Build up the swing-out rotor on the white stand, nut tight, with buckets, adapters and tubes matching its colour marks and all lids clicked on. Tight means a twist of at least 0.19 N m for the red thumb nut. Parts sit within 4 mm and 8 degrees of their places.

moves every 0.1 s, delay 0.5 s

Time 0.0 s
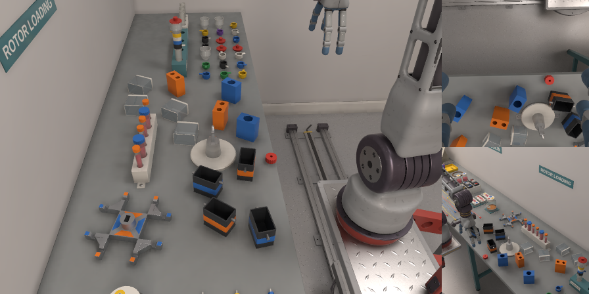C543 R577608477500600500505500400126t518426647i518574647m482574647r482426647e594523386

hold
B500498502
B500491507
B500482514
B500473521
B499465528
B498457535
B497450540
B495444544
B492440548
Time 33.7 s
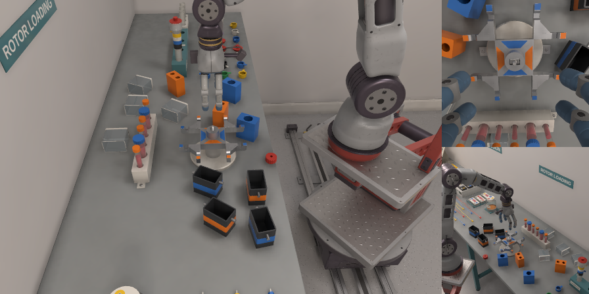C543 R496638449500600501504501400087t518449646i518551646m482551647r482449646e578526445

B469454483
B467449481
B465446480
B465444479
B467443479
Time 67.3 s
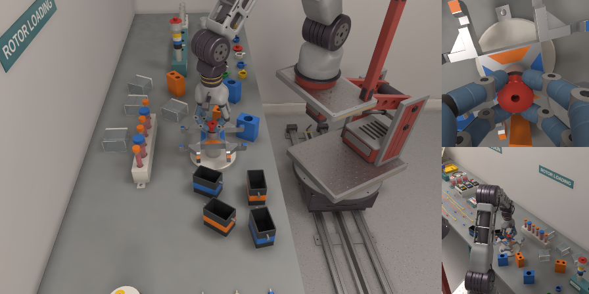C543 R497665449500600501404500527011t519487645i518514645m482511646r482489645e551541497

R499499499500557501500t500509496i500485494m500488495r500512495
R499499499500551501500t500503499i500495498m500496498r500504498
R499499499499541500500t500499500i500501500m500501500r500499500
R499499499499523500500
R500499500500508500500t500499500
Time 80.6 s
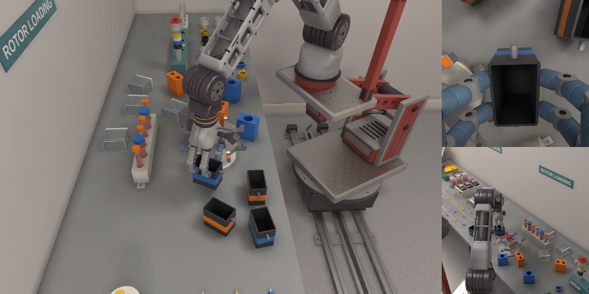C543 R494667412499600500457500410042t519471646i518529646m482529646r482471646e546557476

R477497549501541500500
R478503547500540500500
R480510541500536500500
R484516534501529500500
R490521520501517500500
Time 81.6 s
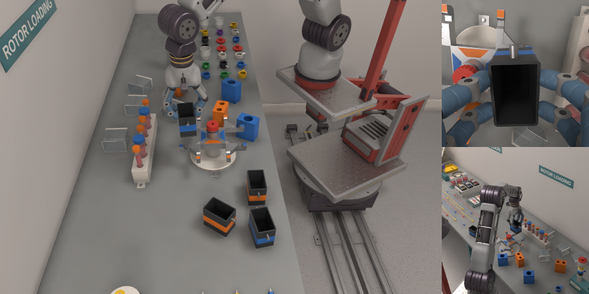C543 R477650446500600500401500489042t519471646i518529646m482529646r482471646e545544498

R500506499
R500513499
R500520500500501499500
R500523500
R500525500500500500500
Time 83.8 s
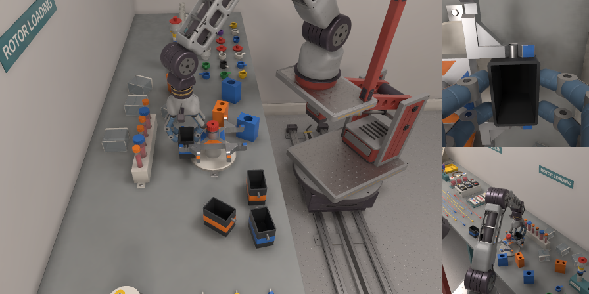C543 R476674448500600500400500496045t519469646i518530647m482530646r482469646e536552493

hold
Ri500502500
Rm500501500
hold
R500494500t500496500i500504500m500504500r500496500
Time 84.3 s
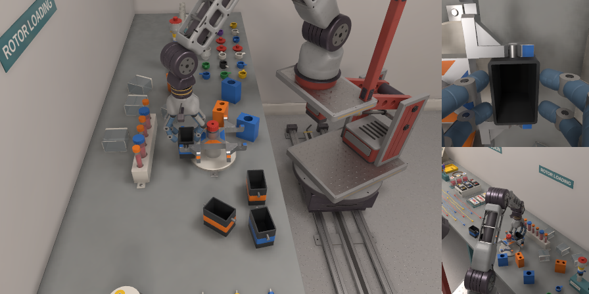C543 R476674448500600500400500496050t519467646i518532647m482533646r482467646e536552493

R501483500i500505500m500505500r500495500
R504470498t500496500i500504500
R508460494
R517459487
R528465478
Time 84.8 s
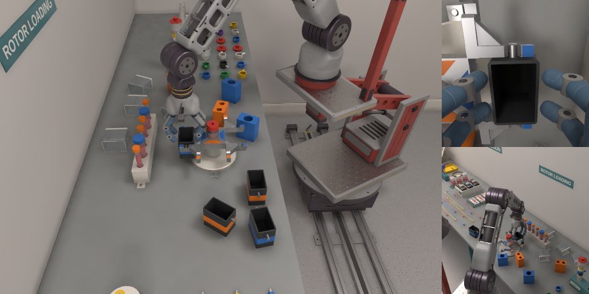C543 R476674448500600500400500496053t519465646i518535647m482534646r482466646e536552493

R537475470
R543484466
R546492463500499499500
R547497462
R547502463
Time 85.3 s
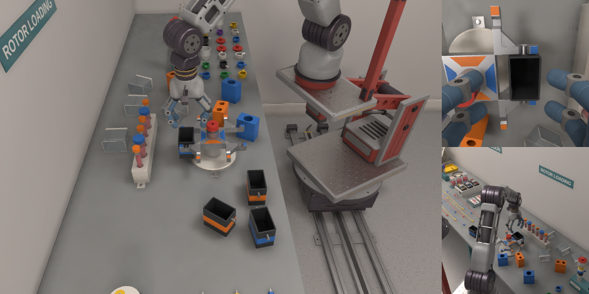C543 R482656444499600500400499496062t519461646i518539647m482539646r482461646e544545496

R546505465
R542510467500499500500
R537515470
R530522475
R523529482
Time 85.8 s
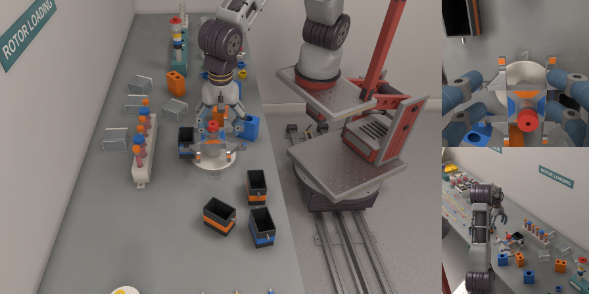C543 R506650425500600500400500495062t519461646i518539647m482539646r482461646e557541490

R514531489
R506527495
R501519498
R500509500
hold
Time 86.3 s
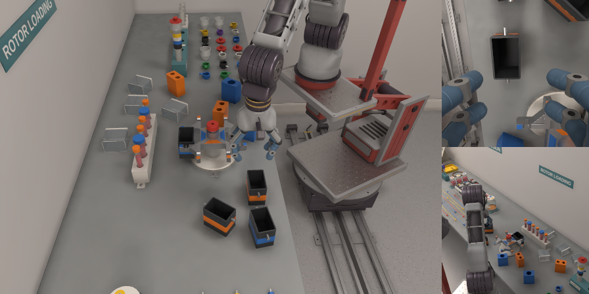C543 R526658409499600501400499494062t519461646i518539647m482539646r482461646e564544480

R500499500
hold
R500503500
R500510499
R499517499t500503500i500496500m500497500r500503500
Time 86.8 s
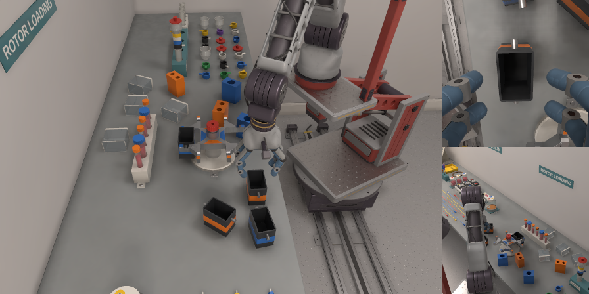C543 R528668407500600501400500494062t519461646i518539647m482539646r482461646e564549474

R500521500499500500500t500505500i500495500m500495500r500505500
R500521500i500495500
R500518500i500496499m500496500r500504500
R500513500t500508499i500488498m500488498r500512498
R500506500t500501500i500498500m500499500r500501500
Rt500499501i500503501
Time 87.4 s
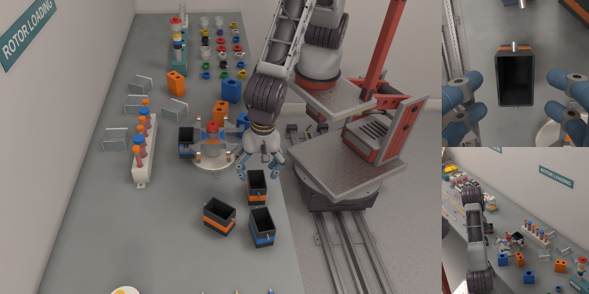C543 R528672406500600500400500494061t519461646i518538647m482538646r482462646e563550473

Rt500501500i500498500m500498500r500503500
Rt500509499i500487498m500487498r500513498
Rt500515496i500478494m500478494r500522494
Rt500516496i500477493m500477493r500524493
hold
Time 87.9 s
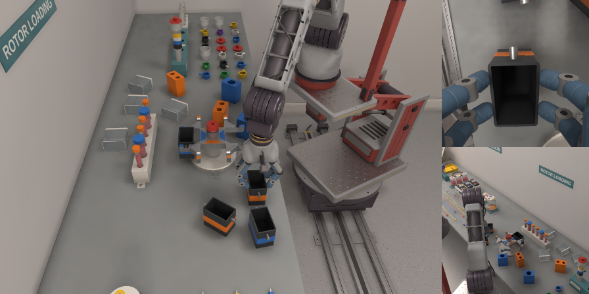C543 R528680406500600499400500494045t519469646i518530646m482530646r482469646e561554470

hold
R500489500
R498476501500502500500
R493463505500510500500
R486457510500520500500
R479458516500532500500
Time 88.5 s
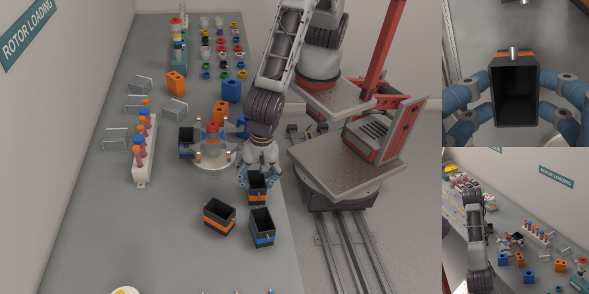C543 R528680406500600499400500494042t519470646i518529646m482529646r482471646e561554470

R473466519501541500500
R470474521501545500500
R469480522500546500500
R469485522500546500500
R470488521500545500500
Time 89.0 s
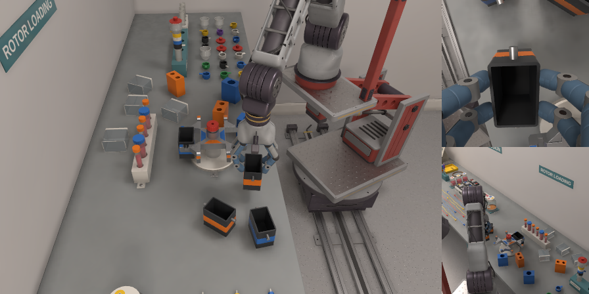C543 R524664409499600499401499516042t519470646i518529646m482529646r482471646e563547476

R471491521500544500500
R473496519500541500500
R481507513501528500500
R491514507501514500500
R497511502500505500500
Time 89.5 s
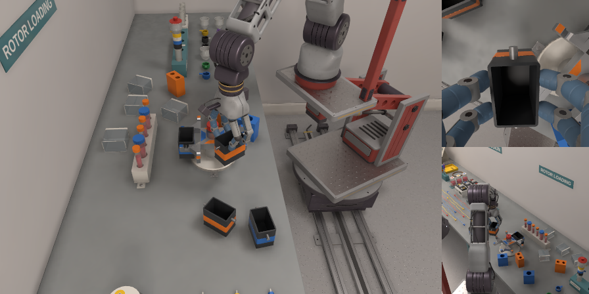C543 R508652421499600500446500584042t519470646i518529646m482529646r482471646e559543486

hold
R500500500
hold
R500501500
R500506500500500501500
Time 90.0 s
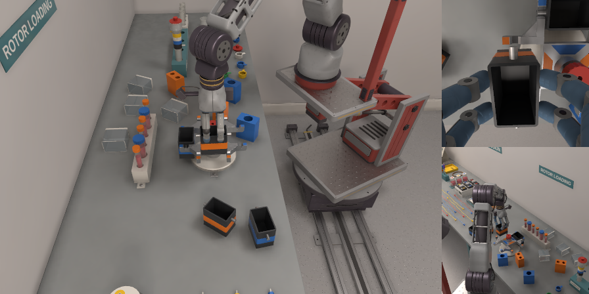C543 R498655428500600500496500600042t519470646i518529646m482529646r482471646e553543489

R500512500500501501500
R500519500
R500524500
R500526500
R500524500
R500519500
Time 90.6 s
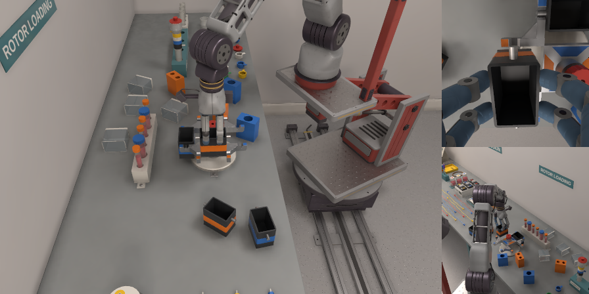C543 R497657428499600500496500600042t519470646i518529646m482529646r482471646e553544489

R500514500
R500510500
R500508501
R500504501
hold
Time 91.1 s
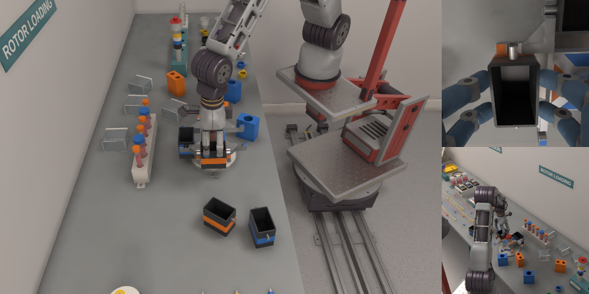C543 R497670428499600500497500600042t519470646i518529646m482529646r482471646e549548485

hold
R500500499t500511497i500483495m500483495r500517495
Rt500504499i500494499m500494499r500506499
Rt500499500i500501500m500501500r500499500
hold
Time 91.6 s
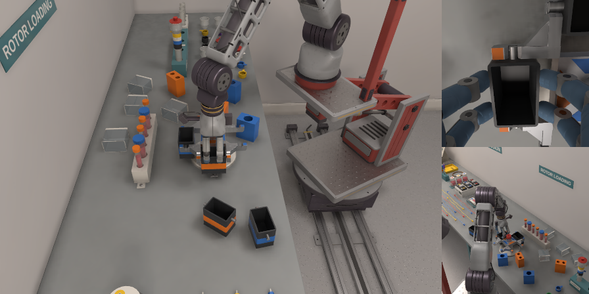C543 R497674428499600500497500600042t519470646i518529646m482529646r482471646e547551483

Rt500499500
Ri500501500m500501500r500499500
Rt500497500i500503500m500503500r500497500
hold
Ri500503500
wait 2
Rm500501500
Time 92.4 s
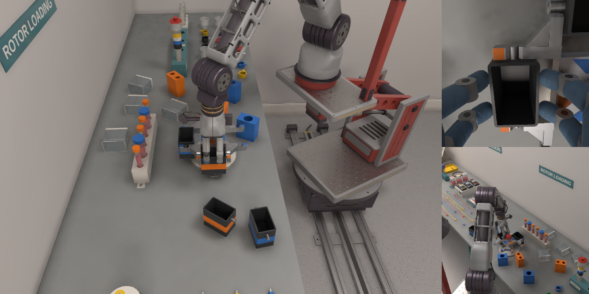C543 R497674428499600500497500600048t519467646i518532646m482532646r482468646e547551483

R500498499t500498500i500502500m500503500r500497500
R500490500t500496500i500505500m500505500r500495500
R502481498501497500500
R509477486501486500500
R517478471500473500500
R523482460500464500500
R526488456500460500500m500501501
R527493454500458500500
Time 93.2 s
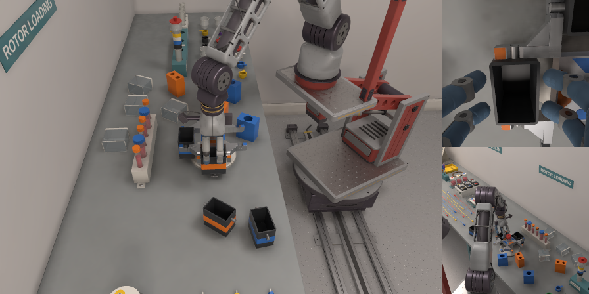C543 R497673428499600500497500600056t519464646i518536646m482536646r482464646e548550483

R527495454500457499500
R526498453500457499500
R526499454500458500500
R526501455500459500500
R525502458500461499500
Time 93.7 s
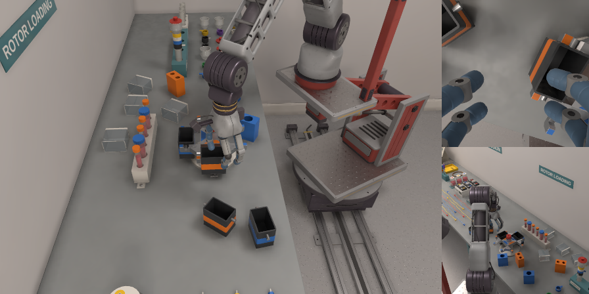C543 R507662412498600500449499586061t519462646i518539646m482539646r482461646e555550479

R522506462500464499500
R519510467499469500500
R512516478499481500500
R505517491499492500500
R501512498
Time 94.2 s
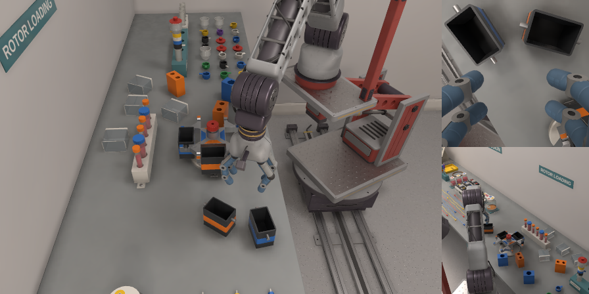C543 R521661387499600500403499523061t519462646i518539646m482540647r482461646e560559465

R500504500500499500500
R500500500
hold
R500501500
R499507500500501499500
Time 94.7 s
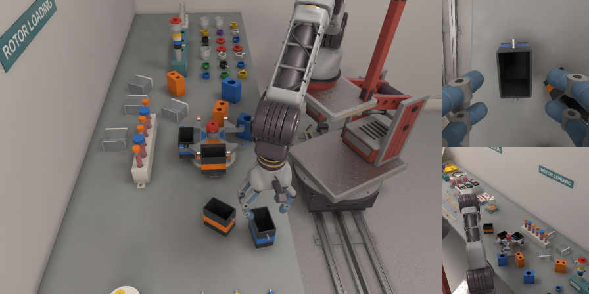C543 R529667373499600500402499478061t519462646i518539646m482540647r482461646e563569455

R499513500t500502501i500498501m500498500r500502501
R499519500t500505501i500495501m500495500r500505501
R500522500t500505500i500495500r500505500
R500521500t500502499i500497499r500503499
R500516500t500507498i500490498m500489498r500510498
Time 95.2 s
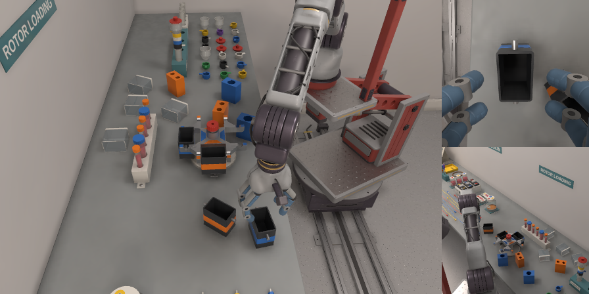C543 R530669373499600500403499477061t519462646i518539646m482540647r482461646e563569455

R500509500t499500500i500499500m500498500r500501500
R500503500499501500500t500499501r500498501
Rt500497501i500503501m500503501
Rt500501500i500499500m500498500r500501500
Rt500505500i500495500m500495500r500505500
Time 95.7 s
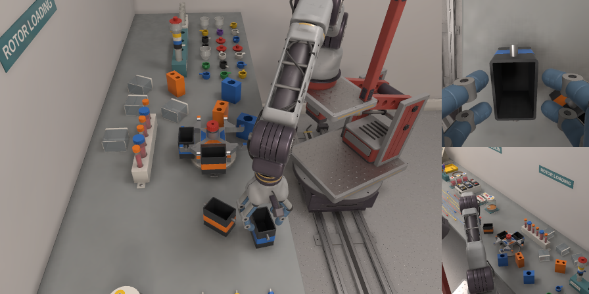C543 R529679373500600500402500478051t519467646i518534646m482535647r482467646e561574452

hold
Rt500502500i500495500m500499500r500505500
Rt500504499i500495499m500493499r500506499
Rt500511497i500486496m500484496r500514496
Rt500517495i500477493m500475492r500523493
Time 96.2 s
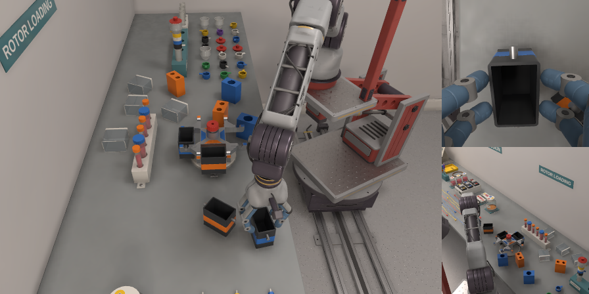C543 R529681373500600499402500479049t518467647i518532647m482532647r482467647e561574452

Rt500517495i500476493m500475492r500524493
Rr500523493
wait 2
R500490502
R499480506
R497474520500501500500
R494474534501502500500
R493474544501503500500
R493478548500504500500
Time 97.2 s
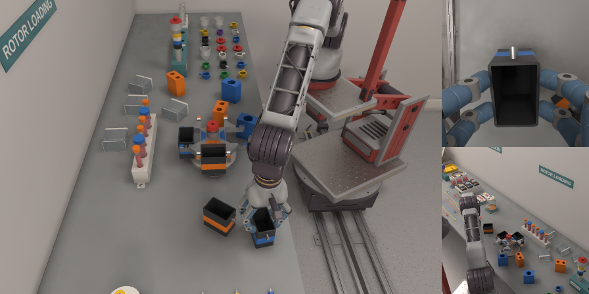C543 R529680373500600499402500479042t518471646i518529646m482529647r482471646e561574452

R492480552500504500500
R492481553500503500500
R492482553501503500500
R492482554501504500500
R492482553501504500500
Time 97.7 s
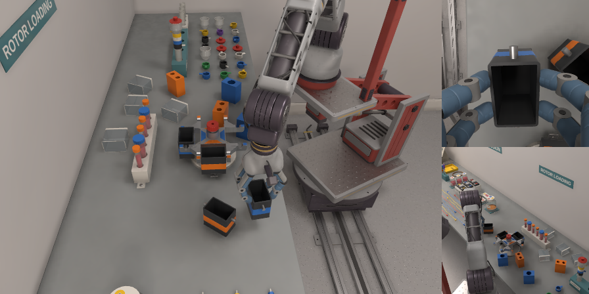C543 R527667389500600500402500482042t518471646i518529646m482529647r482471646e562560463

R492483552501503499500
R492485550500503500500
R492488548500504500500
R493492545501503500500
R493497540501503500500
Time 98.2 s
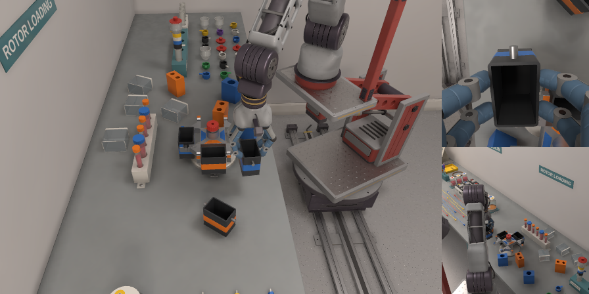C543 R522657418500600499401500489042t518471646i518529646m482529647r482471646e564542483

R496505527
R498513514
R500511504
R500503501
hold
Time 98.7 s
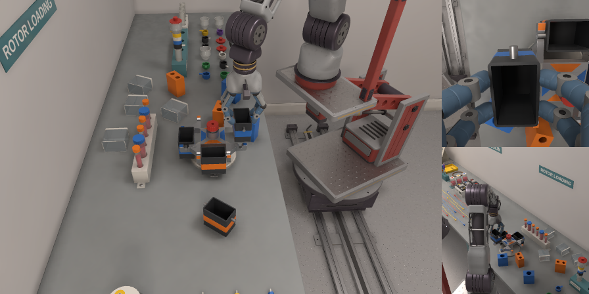C543 R518651444500600499400500495042t518471646i518529646m482529647r482471646e567532502

hold
R499506499
R499513499500501500500
R500520500
R500523501
R500526500
